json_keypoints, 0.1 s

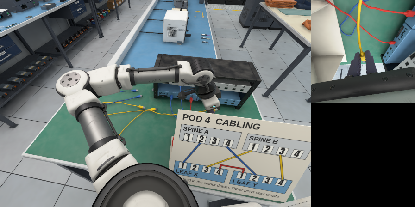R 541 -301 149, -2 -44 -90, 100 -5 0, 13. Base. Head -10 50. Camera 246 -13 595, 63 -11 -77, -18 -98 0
{"arm": {"points": [543.9, -248.9, 256.4, 524.8, -300.7, 148.6, 557.5, -302.2, 148.5]}, "base": [0.0, 0.0, 0.000], "head": [-0.177, 0.872]}

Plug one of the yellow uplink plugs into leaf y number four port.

{"arm": {"points": [532.1, -309.9, 258.7, 533.5, -363.5, 150.8, 553.1, -359.4, 150.9]}}
